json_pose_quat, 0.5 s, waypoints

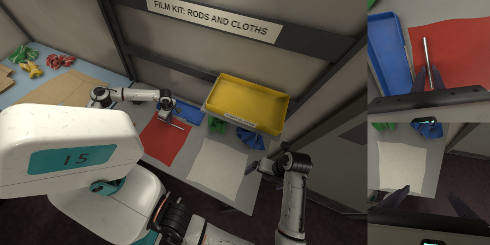R 351 -503 212, 0 0 -100, 0 -100 0, 128. L 519 61 45, 1 0 -100, -100 2 -1, 21. Base. Camera 77 -259 973, 44 22 -87, 43 -90 -1
{"right": {"position": [0.351, -0.503, 0.212], "rotation": [0.000, -1.000, 0.000, 0.000], "gripper": 0.128}, "left": {"position": [0.519, 0.061, 0.045], "rotation": [0.003, -0.699, 0.715, -0.001], "gripper": 0.021}, "base": [0.000, 0.000, 0.000]}

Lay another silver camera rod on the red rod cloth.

{"left": {"position": [0.467, 0.150, 0.081], "rotation": [0.000, -0.699, 0.715, 0.000], "gripper": 0.029}}
